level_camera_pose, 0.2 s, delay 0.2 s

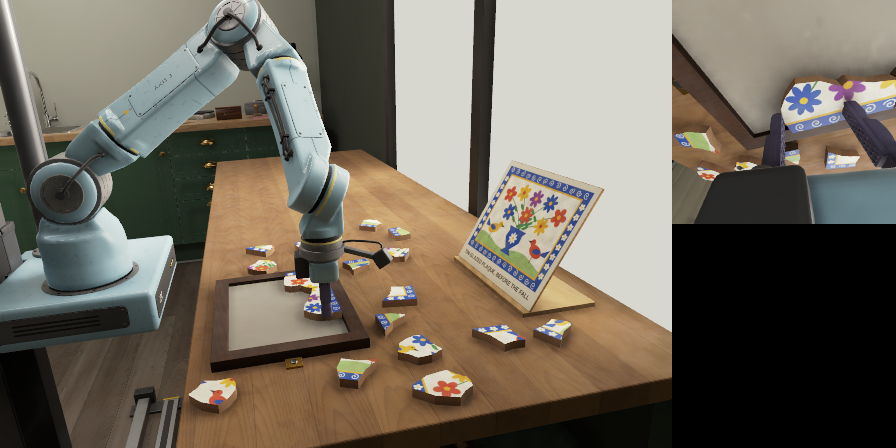R -35 362 701, 0 100 0, -7 0 100, 58. Base. Camera 397, -2 30 95, 100 5 0
R491590425500600500493500600058 B500500500

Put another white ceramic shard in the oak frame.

R491589426500600500493500600072
